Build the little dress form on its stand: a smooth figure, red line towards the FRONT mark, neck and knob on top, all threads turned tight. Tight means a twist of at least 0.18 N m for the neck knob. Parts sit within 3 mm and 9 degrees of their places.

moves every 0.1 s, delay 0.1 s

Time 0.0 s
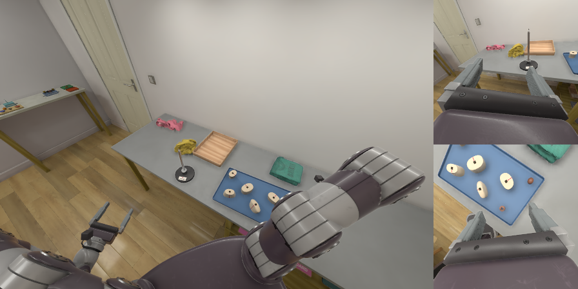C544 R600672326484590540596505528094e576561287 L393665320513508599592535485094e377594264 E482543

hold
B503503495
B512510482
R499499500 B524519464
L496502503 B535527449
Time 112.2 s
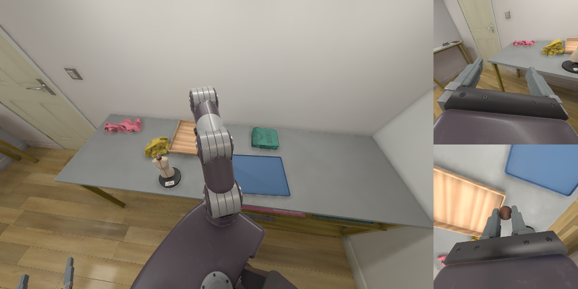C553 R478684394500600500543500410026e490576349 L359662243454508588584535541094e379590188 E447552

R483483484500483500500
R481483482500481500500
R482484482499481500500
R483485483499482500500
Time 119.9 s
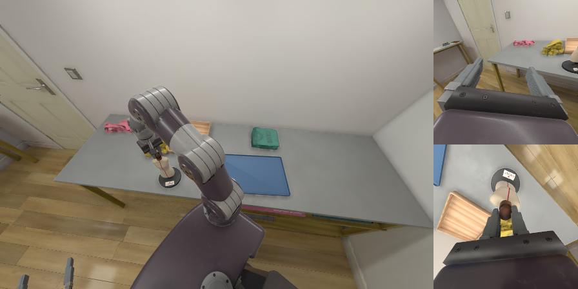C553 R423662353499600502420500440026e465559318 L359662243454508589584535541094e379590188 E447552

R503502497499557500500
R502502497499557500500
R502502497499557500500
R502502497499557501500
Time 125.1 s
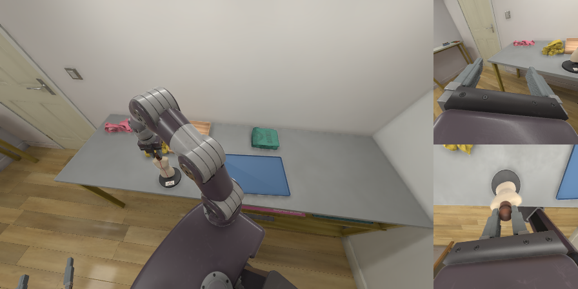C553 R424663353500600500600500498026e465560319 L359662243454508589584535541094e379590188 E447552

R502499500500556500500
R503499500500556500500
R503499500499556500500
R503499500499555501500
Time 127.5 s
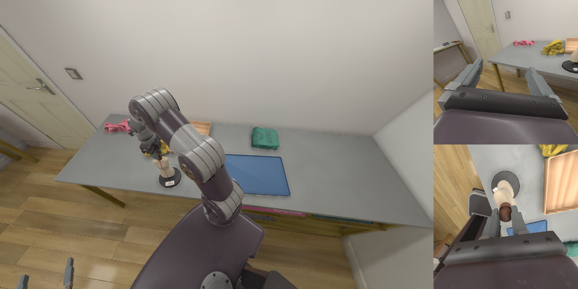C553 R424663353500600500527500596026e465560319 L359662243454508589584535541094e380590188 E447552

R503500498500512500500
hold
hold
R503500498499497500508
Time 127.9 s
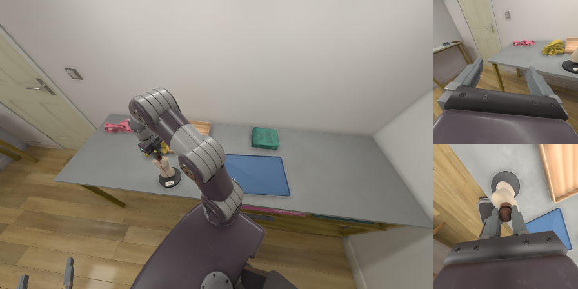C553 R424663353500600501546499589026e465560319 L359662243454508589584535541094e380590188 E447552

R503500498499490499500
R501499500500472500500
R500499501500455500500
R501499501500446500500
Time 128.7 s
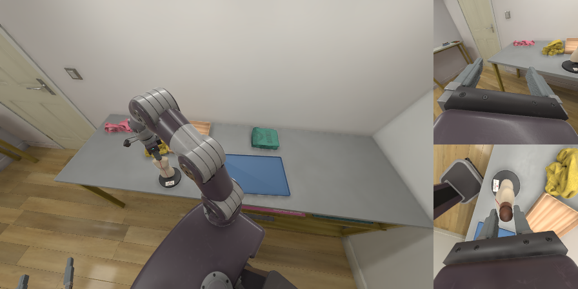C553 R423663353500600500440500580034e464560319 L359662243454508589584535541094e379590188 E447552

R502500500500444500500
R501499500500445500500
R501499500500445500500
R501499500500444500500
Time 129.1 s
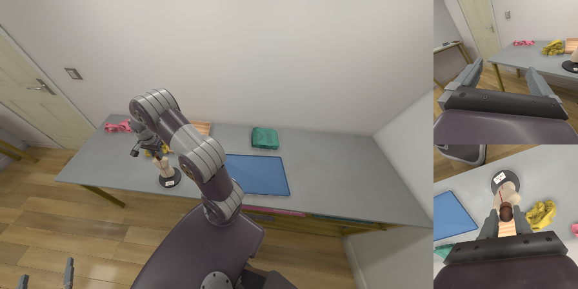C553 R423663353499600501401499511034e465560319 L359662243454508589584535541094e379590188 E447552

R501500500500444500500
R501500500500445500500
R502499500501445499500
R502499500501444500500
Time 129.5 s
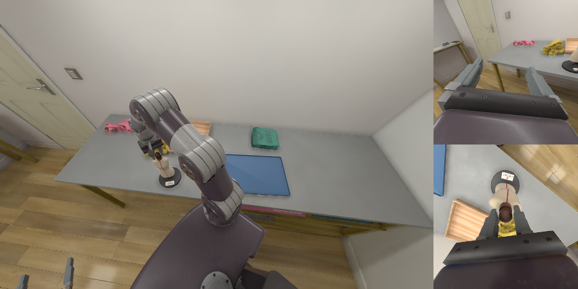C553 R423663353499600500425499434034e465560319 L359662243454508589584535541094e379590188 E447552

R501499500500444500500
R501499500500444500500
R501499500500444500500
R502500500501445500500
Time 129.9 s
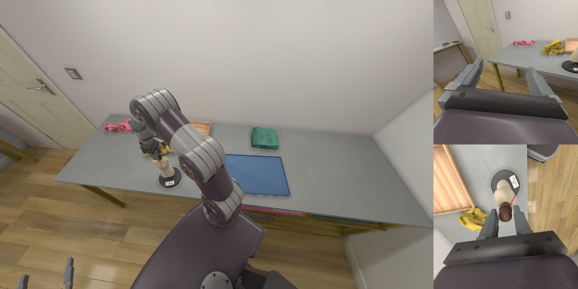C553 R423663353499600500498500400034e465560319 L359662243454508589584535541094e379590188 E447552

R502500500501445500500
R501499500500444499500
R501499500500444499500
R501499500500444500500
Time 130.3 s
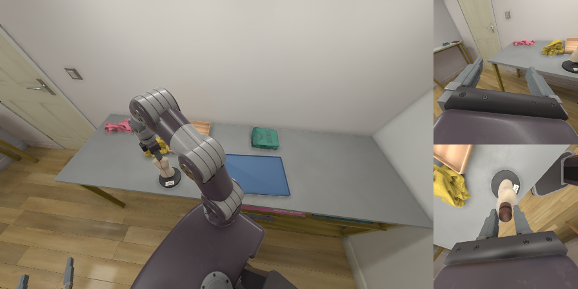C553 R423663353500600500572500431034e464560320 L359662243454508589584535541094e379590188 E447552

R502499499500445501500
R502499500501445500500
R502500500501444500500
R501500500500444500500
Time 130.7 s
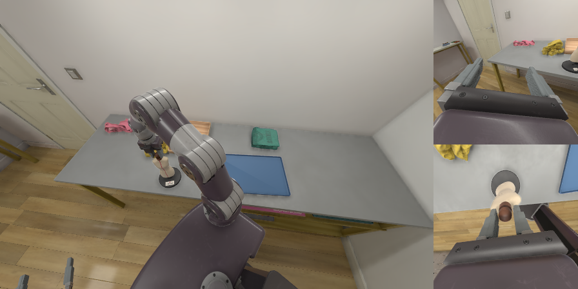C553 R424663353500600500600500506034e464560319 L359662243454508589584535541094e379590188 E447552

R501499500500449500491
R501499500500470500500
R502499500500497500500
R501500500500525500500
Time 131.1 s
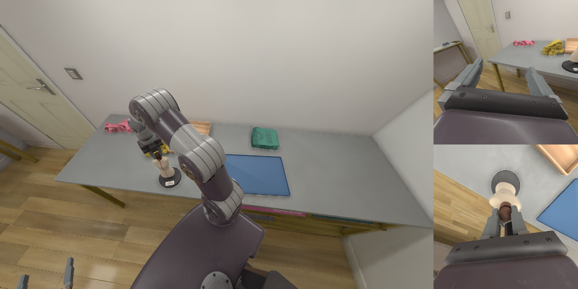C553 R424663353500600500581500559026e464561319 L359662243454508589584535541094e379590188 E447552

R501500500500545501500
R501500500500554501500
R502500500499556500500
R502500500499556500500
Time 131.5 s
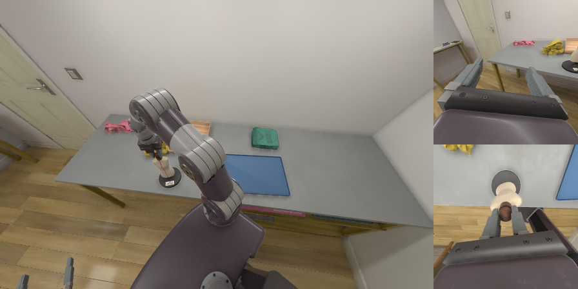C553 R423663353500600500600500498027e464560320 L359662243454508589584535541094e379590188 E447552

R502500500500556500500
R502500500500556500500
R502500500500556500500
R502500500500556500500
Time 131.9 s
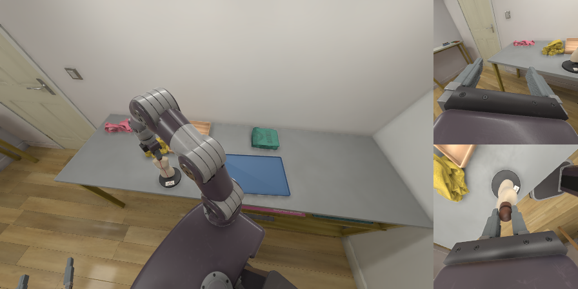C553 R423663353499600500566500425027e465560319 L359662243454508589584535541094e379590188 E447552

R502500499499555501500
R502500499499555501500
R502500499499556500500
R502500499500556500500
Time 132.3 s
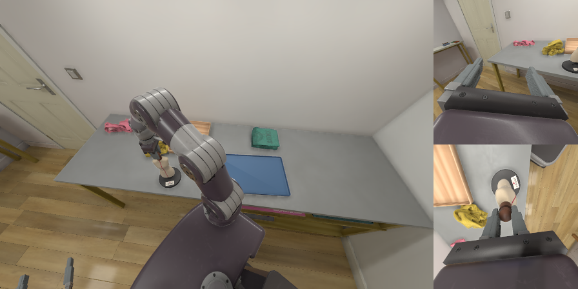C553 R423663353499600500489500401027e465560319 L359662243454508589584535541094e379590188 E447552

R502500499500556500500
R502500499499555500500
R502500499499555500500
R502500499499556501500
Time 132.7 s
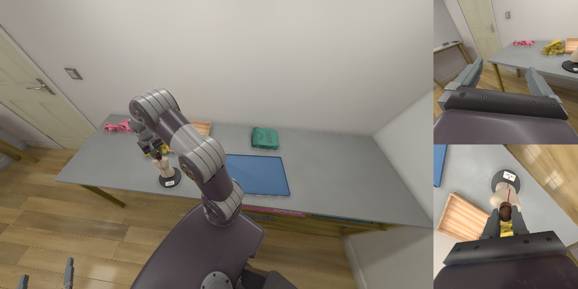C553 R423663353500600501420500441027e465560319 L359662243454508589584535541094e379590188 E447552

R502500499500556501500
R502500499500555500500
R502499499499555500500
R502500499499556501500
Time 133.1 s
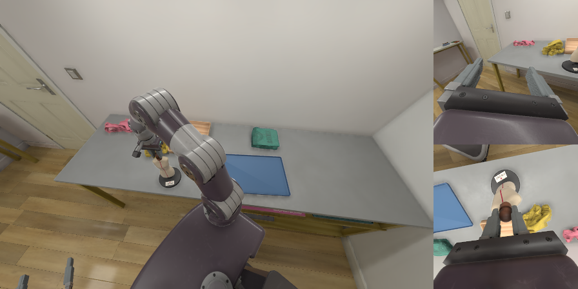C553 R424663353500600501402500519027e465560319 L359662243454508589584535541094e379590188 E447552

R502500500500556501500
R502500500500555500500
R502499500499555500500
R502500499499556501500
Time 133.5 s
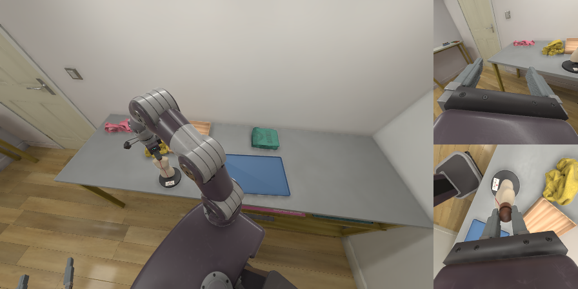C553 R424663353500600501447499585027e464561319 L359662243454508589584535541094e379590188 E447552

R502500499500556500500
R502500499500556500500
R502500499500552500500e498498502 Le501500501
R502500499500533500500
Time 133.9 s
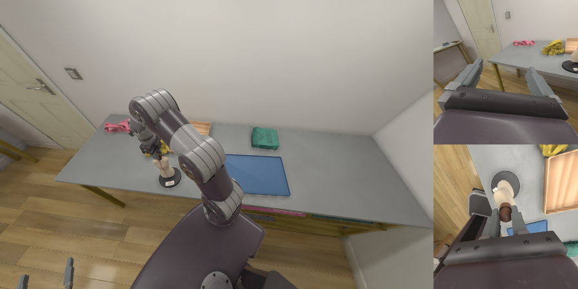C553 R423663353500600501527499596027e464561319 L359662243454508589584535541094e379590188 E447552

hold
hold
R502499499
R502499499499499500508
R502499499499497500500
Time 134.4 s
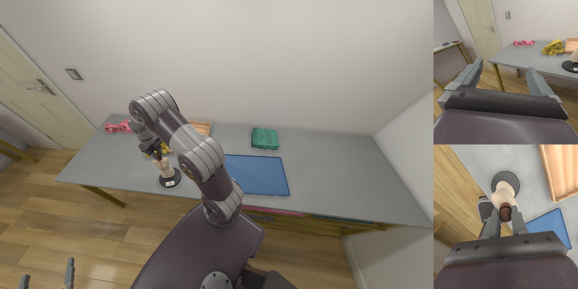C553 R424664353500600501545499589027e464561319 L359663243454508589584535541094e380591188 E447552

R501499500500491500500
R501499501501472500500
R500499501500454500500
R500499501500445500500
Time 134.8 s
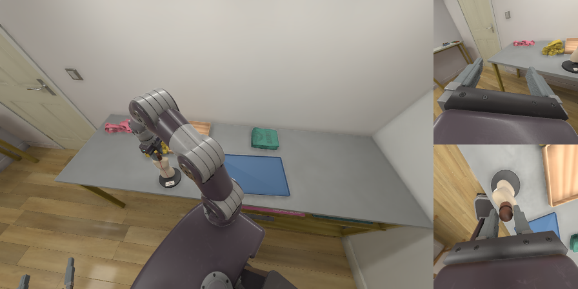C553 R424664353501600500527499596035e464561320 L359662243454508589584535541094e379591188 E447552

R501499500500444500500
R502499500500444500500
R502499500500444500500
R501499500500444500500
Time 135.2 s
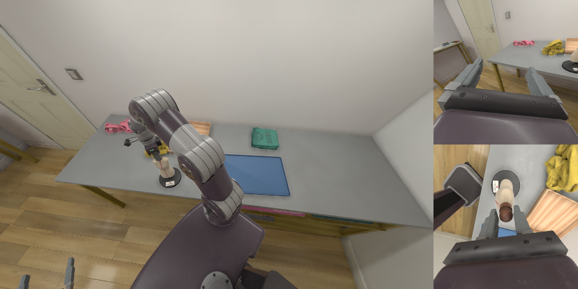C553 R424664353500600501448500586035e464561320 L359663243454508589584535541094e380591188 E447552

R501499500500444500500
R501500500500444500500
R501500500500444500500
R501499500500444500500
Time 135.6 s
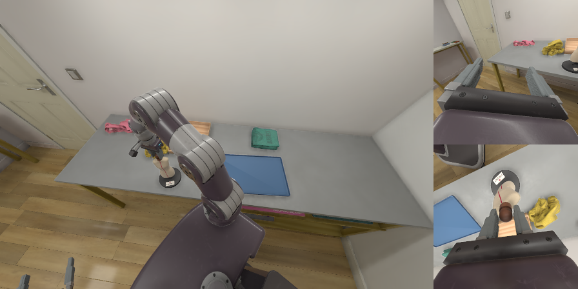C553 R423664353500600501402500519035e464561320 L359663243454508589584535541094e380591188 E447552

R502499500500444500500
R502499500500444500500
R501500500500444500500
R501500500500443500500
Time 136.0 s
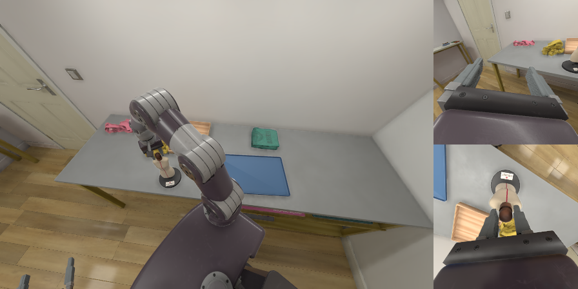C553 R423664353499600500420500440035e464561320 L359663243454508589584535541094e380591188 E447552

R501499500501444500500
R502499500501444500500
R502499500500444499500
R502499500500444499500
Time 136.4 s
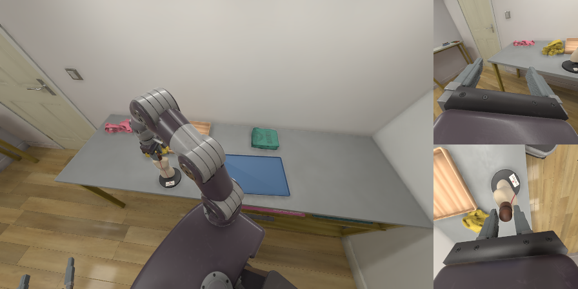C553 R423664353499600500491500400035e464561320 L359663243454508589584535541094e380591188 E447552

R501499500501444500500
R501499500501444500500
R501500500500444500500
R501500500500444500500
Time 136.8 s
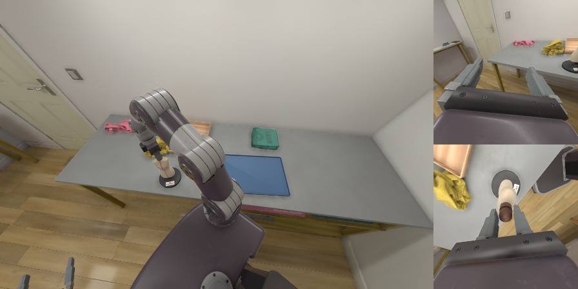C553 R424664353500600500567500426035e464561320 L359663243454508589584535541094e380591188 E447552

R501499500500444500500
R501499500500444500500
R502499500500448500491
R502499500500470500500
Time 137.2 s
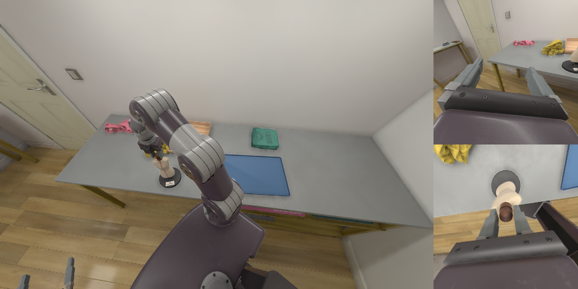C553 R423664353500600500600500500035e464561320 L359663243454508589584535541094e380591188 E447552

R502499500500497500500
R501499500500525501497
R501499500500545501500
R501500500500554500500
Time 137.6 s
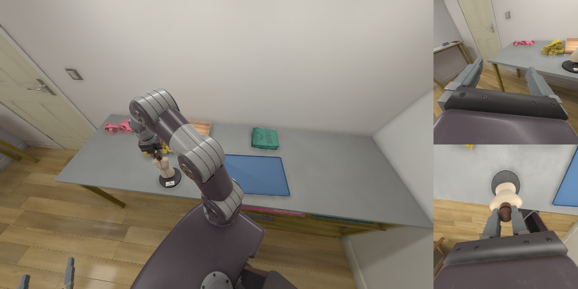C553 R424664353500600500599500511026e464561320 L359663243454508589584535541094e380591188 E447552

R501500500500556500496
R501500500500556500509
R501500500500556501500
R501500500500555501500
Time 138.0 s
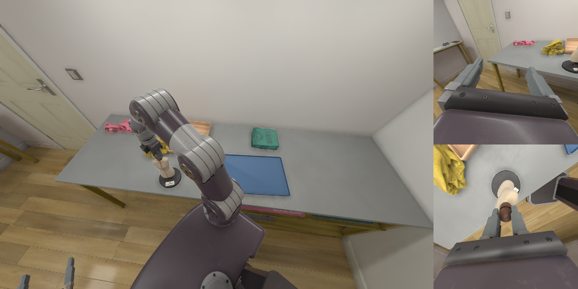C553 R423664353500600500576500435026e464561320 L359662243454508589584535541094e379591188 E447552

R501500500499555501500
R501500500499556500500
R501500500499556500500
R501500500500556500500
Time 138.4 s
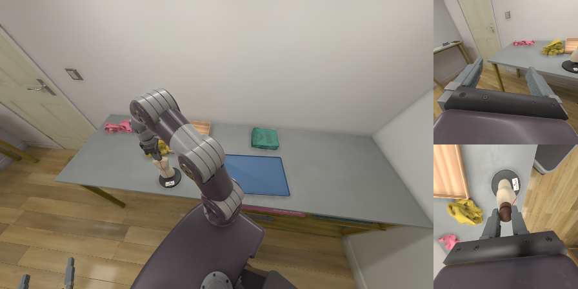C553 R423664353499600500504500400026e464561320 L359662243454508589584535541094e379591188 E447552

R501500500500556501500
R501500500500555501500
R501499500499555501500
R501499500499556500500
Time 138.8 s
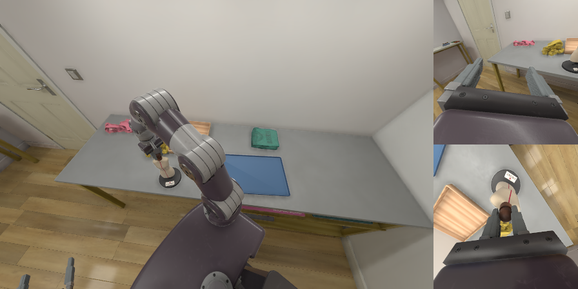C553 R423664354499600501429500429026e464561320 L359662243454508589584535541094e379591188 E447552

R501500500500556500500
R501500500500556501500
R501500500500556501500
R501500500500556501500
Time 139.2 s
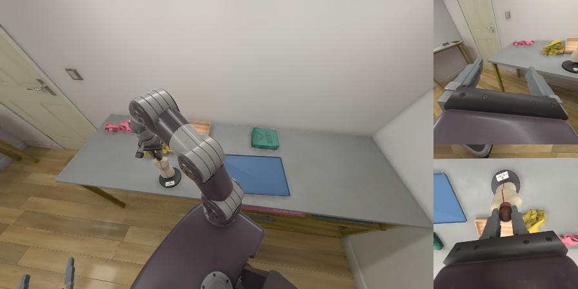C553 R423664354500600501400500505026e464561320 L359662243454508589584535541094e379591188 E447552

R501500500500556501500
R501500500500555501500
R501500500500555500500
R501500500500556500500
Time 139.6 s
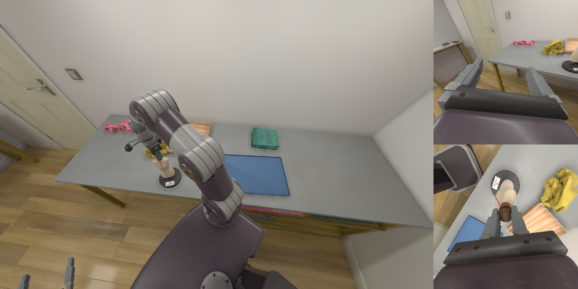C553 R423664354500600501436499577026e464561320 L359663243454508589584535541094e379591188 E447552

R501500500500556501504
R501500500500556501500
R501500500500552501500
R501500500500534500500
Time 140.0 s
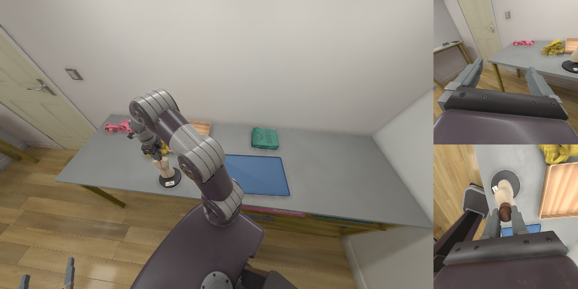C553 R423664354500600500514500599026e464561320 L359662243454508589584535541094e379591188 E447552

R501499500500515500500
R501499500500505500500
hold
hold
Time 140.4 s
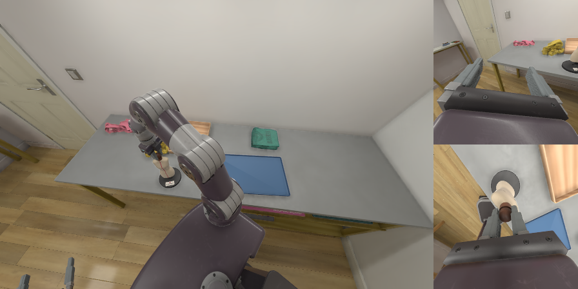C553 R423664353500600500545500589026e464561320 L359662243454508589584535541094e379591188 E447552

R501499500500497500510
R501499500500491500508
R502500500500472500500
R502500500500454500500
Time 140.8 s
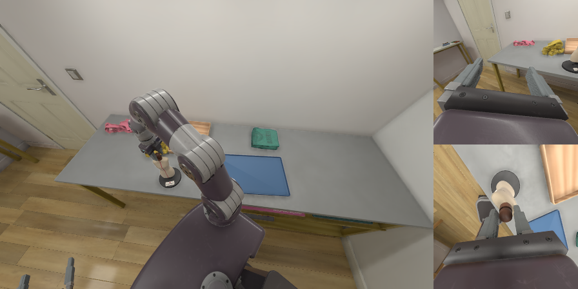C553 R423664353500600500540499592034e464561320 L359662243454508589584535541094e380591188 E447552

R502499500500446500500
R501499500500445500500
R501499500500444500500
R501499500500444500500
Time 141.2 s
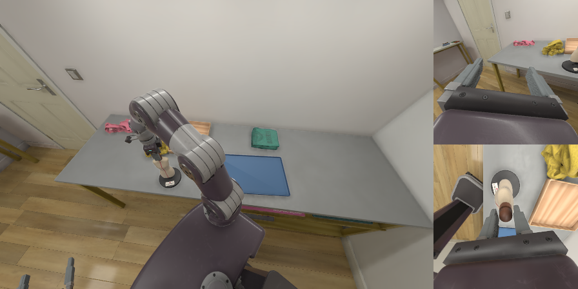C553 R423664353500600501467499594034e464561320 L359662243454508589584535541094e380591188 E447552

R502499500500444500500
R502500500500444500500
R501499500500444500500
R501499500500444500500
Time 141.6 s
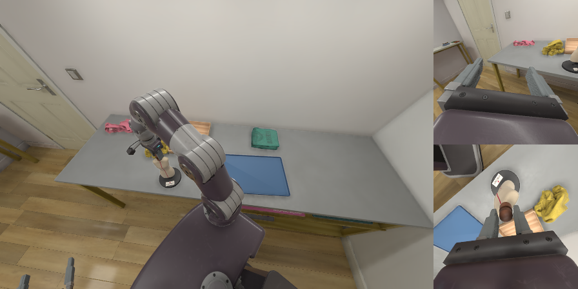C553 R424664353500600501408499539034e464561320 L359663243454508589584535541094e380591188 E447552

R501499500500444500500
R501500500500444500500
R501499500500444500500
R502499500501444500500
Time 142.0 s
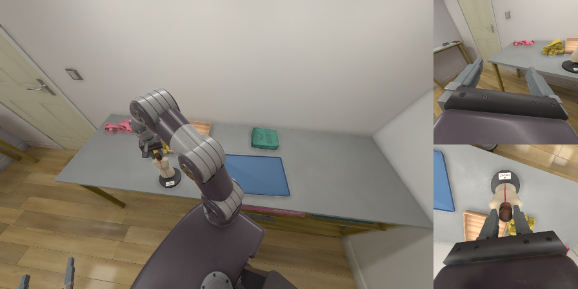C553 R423664353499600500409499458034e464561320 L359663243454508589584535541094e380591188 E447552

R502499500501444500500
R501499499500448499491
R501499500500470500500
R501500500500497500500
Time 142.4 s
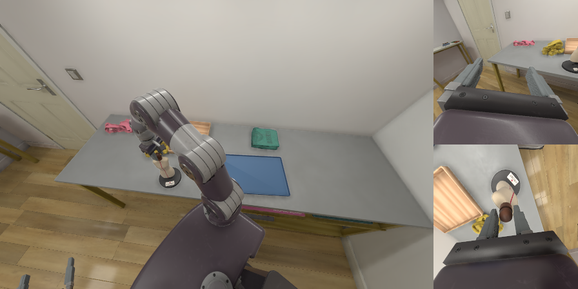C553 R423664353499600500468500405031e464561320 L359662243454508589584535541094e379591188 E447552

R501500500500525500500
R501500500500545500500
R501500500500554500500
R501500500500556501500
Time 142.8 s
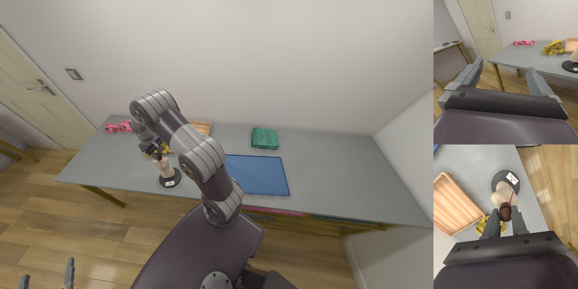C553 R423664353500600500444500417026e464561320 L359663243454508589584535541094e379591188 E447552

R501500500500556501500
R501500500500556501500
R501500500499556500500
R501500500499555501500
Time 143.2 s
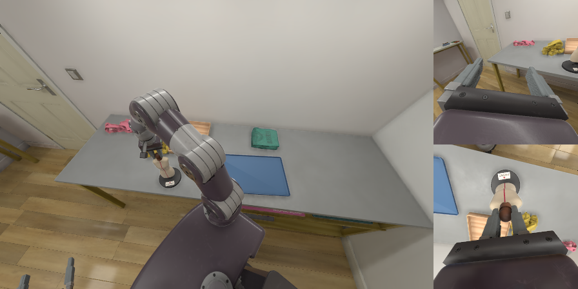C553 R423664353500600501401500485026e464561320 L359663243454508589584535541094e379591188 E447552

R502500500500555501500
R502500500500556500500
R502500500500556500500
R502500500500555501500
